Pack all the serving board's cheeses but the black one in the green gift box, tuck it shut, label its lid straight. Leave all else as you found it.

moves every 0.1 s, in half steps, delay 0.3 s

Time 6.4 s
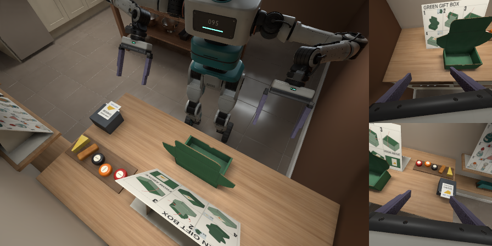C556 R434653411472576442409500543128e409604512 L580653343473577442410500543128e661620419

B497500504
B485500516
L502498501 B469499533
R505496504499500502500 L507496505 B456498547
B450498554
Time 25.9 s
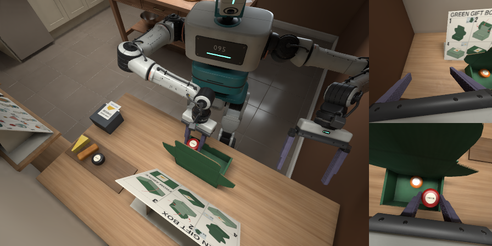C556 R511688341485597479416499555056e455606388 L592653301477576440406500535128e667620383

R511500493498500499500
R500500500
hold
hold
hold
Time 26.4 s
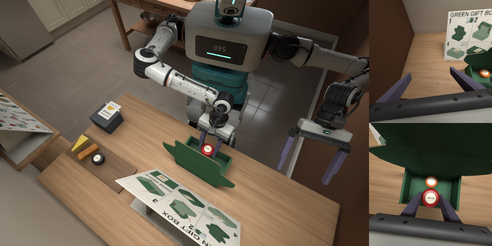C556 R521688337485596477416500554056e464608385 L592653301477576440407500535128e667620383

R499524497e505506498
R497550497
R498566499500498500500
R498566499
R498556499
R500544500
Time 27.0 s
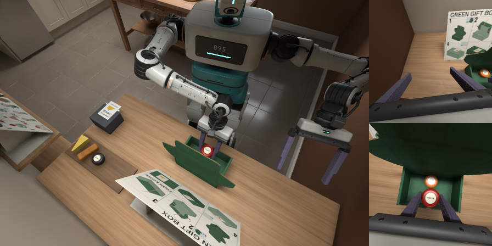C556 R520695337485596477416500554056e465612384 L592653301477576440406500535128e667620383

R500536500
R500528500500500500510
R502514501500500500509
R500504500
hold
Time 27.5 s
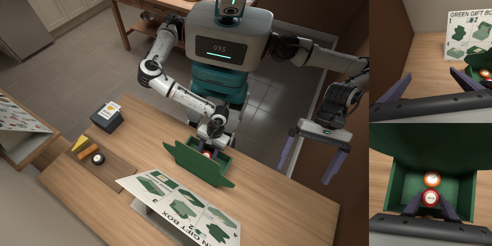C556 R520709337485596477415500553056e466619383 L592653301477576440406500535128e667620383

hold
hold
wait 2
R500476500e497478501
R500448500
R501426503
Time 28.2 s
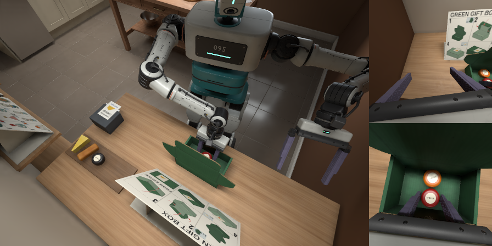C556 R520710337485596477415500553065e466620383 L592653301477576440407500535128e667620383

R498418506
R476422512
R448438519500498500497e444458524
R415466526e423466535
R394492531501498503500
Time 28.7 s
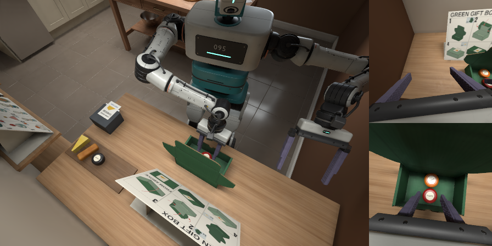C556 R519693338485596476415500553065e462609385 L592653301477576440407500535128e667619384

R386504530501498503500
R384506529501498503500
R383504526501498503496e415498566
R384504524501498503494e421496573
R383504520499498502500e428502577
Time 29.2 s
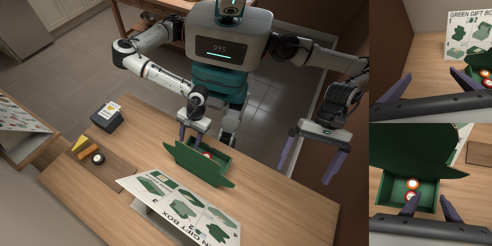C556 R494687345485596475414500551062e437605399 L592653301477576440407500536128e667619383

R384506518499498502500e433508581
R383504515e444508579
R382504511499498502495e453508578
R382504507
R380504506499498504500
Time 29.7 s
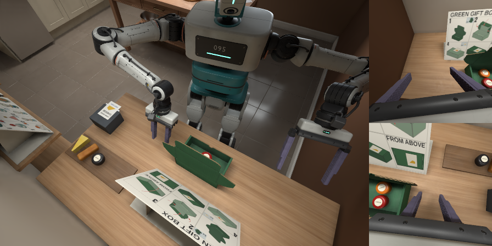C556 R462688352485595474413500549056e418605421 L592653301477576440407500536128e667619383

R382506502
R382506500497500501500
R383504498497500501500e486508548
R381504498497498503497e490508537
R382502496497498503500e493508529
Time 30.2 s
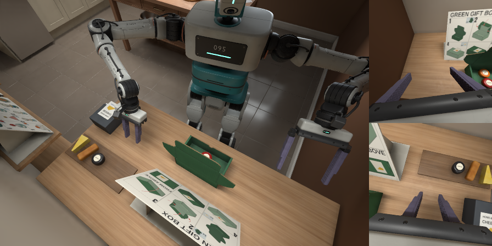C556 R429690353484595473412499548051e409610440 L592653301477576440407500536128e667620383

R382504496e496508522
R382504496495500502500e497510514
R381504498
R381502498495498502500
R386504497
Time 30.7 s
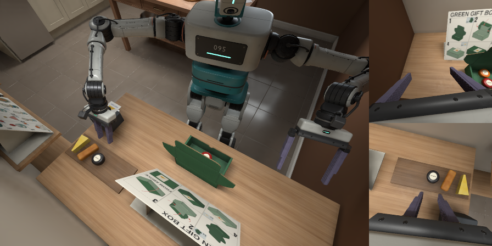C556 R397691353484594470412499547048e408612447 L592653301477576440407500535128e667620383

R400504498
R422502498497500503500
R456500498
R485500499
hold
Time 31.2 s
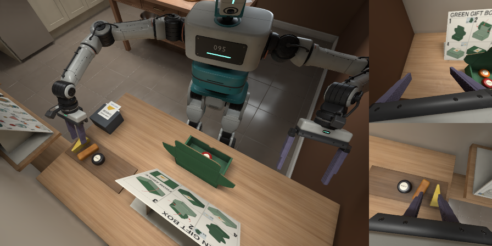C556 R367692353484593467411501546048e408617442 L592653301477576440406500535128e667620383

hold
hold
R502524501
R501548503500502500500e503510493
R499556502
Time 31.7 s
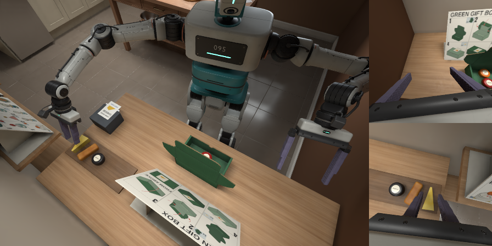C556 R363692353483593466411500546048e408617442 L592653301477576440406500535128e667620383

R500548500
R502542501
R502534501
R500520500
hold
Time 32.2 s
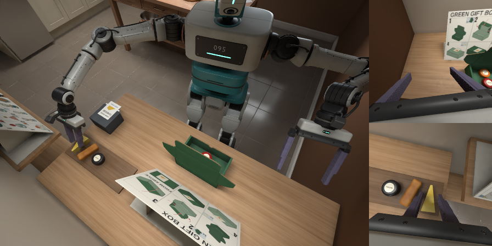C556 R363704354482593467411500547048e409621440 L592653301477576440407500535128e667620383

hold
R500500500500500500478
hold
hold
hold
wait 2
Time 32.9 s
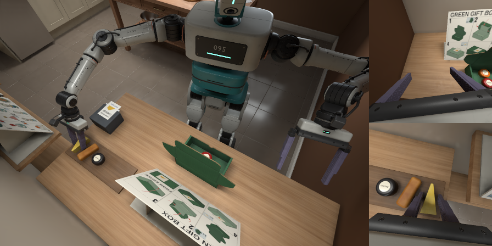C556 R363707354482593467412500547045e409622439 L592653301477576440407500535128e667620383

hold
R500500500500500500504
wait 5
R500474500
R504448501
R522428500
R546424498
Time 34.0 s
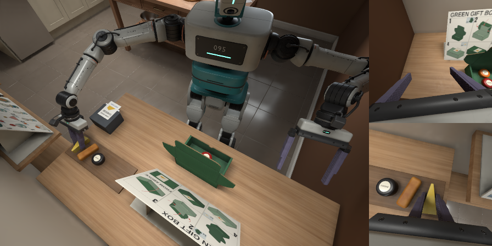C556 R363706354482593466411500546034e409622440 L592653301477576440406500535128e667620383

R578444497502502501500e496466528
R607472495502504501500e498472523
R619488496502504501500e499484515
R621490501502504501500e500486504
R621492503501506498500e502486494
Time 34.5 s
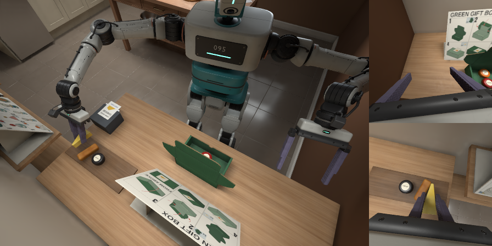C556 R379690353481592467412499548033e408613447 L592653301477576440406500535128e667620383

R623492504501506498500
R621494507503506499500
R620496511503508499500
R622498512501508498500e511486459
R621498514500508500500e514484452
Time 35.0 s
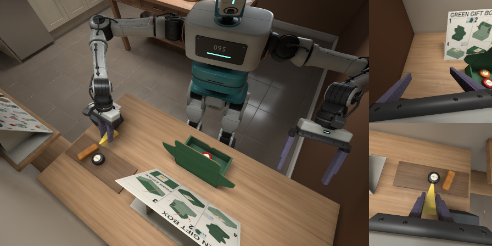C556 R412688353478592469415498553033e408610445 L592653301477576440406500535128e667620383

R621498514500506500500e520484441
R622500512501506498500e529484430
R621498507501506498500e540488417
R621498501501504498500e549488411
R621498492501502498500e561488408
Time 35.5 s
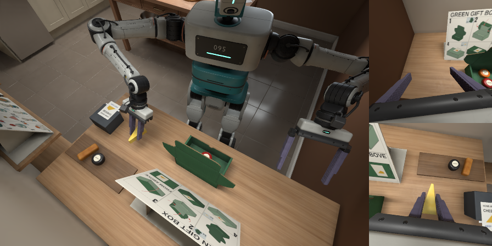C556 R446687356476592470419498558033e413606430 L592653301477576440406500535128e667620383

R620500483e571492407
R617500474e578498412
R614500464499498497500e586502419
R614500453e590508427
R612500448499496497500e592510437
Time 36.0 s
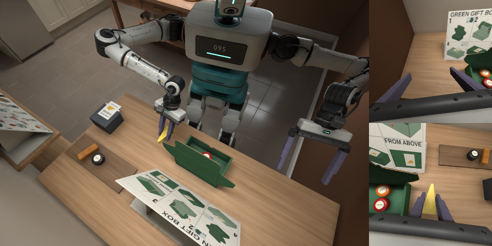C556 R479687353475593472420497560033e431604405 L592653301477576440406500535128e667620383

R607500442499494497500e595510446
R605500437497492497500e596512455
R605502433496492499500
R599502431496492499500
R587500439
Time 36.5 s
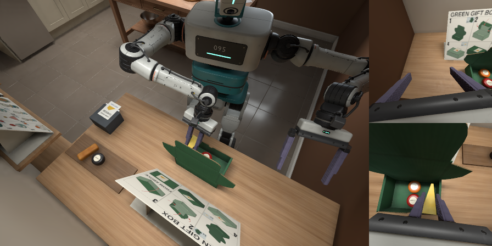C556 R509687338478593471418499557033e457606387 L592653301477576440406500535128e667620383

R569500449499494497500
R537500469
R511500487
hold
hold
